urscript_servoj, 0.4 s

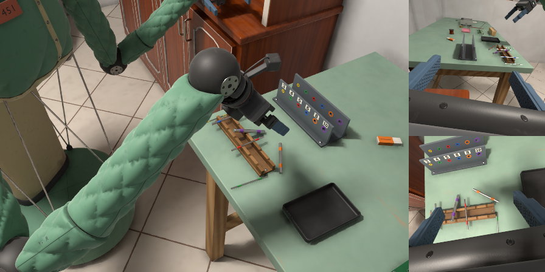R joints 51 29 -40 112 -119 85 4, 794 -35 991, 38 52 -76, 81 -59 -1, 110. L joints -3 14 42 129 93 -81 129, 552 456 952, 72 -69 -7, -69 -71 -12, 110. Torso joints 614. Camera 878 -601 1526, -25 63 -74, 93 37 0
servoj([0.8928, 0.5125, -0.6991, 1.9530, -2.0847, 1.4779, 0.0777]) # right
rq_move(0) # right
servoj([-0.0475, 0.2450, 0.7343, 2.2447, 1.6232, -1.4194, 2.2539]) # left
rq_move(0) # left
set_torso([0.614])

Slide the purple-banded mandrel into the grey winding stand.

servoj([0.9891, 0.3506, -0.8364, 1.8641, -2.1785, 1.6197, 0.2266]) # right
servoj([-0.0478, 0.2449, 0.7349, 2.2462, 1.6236, -1.4195, 2.2546]) # left
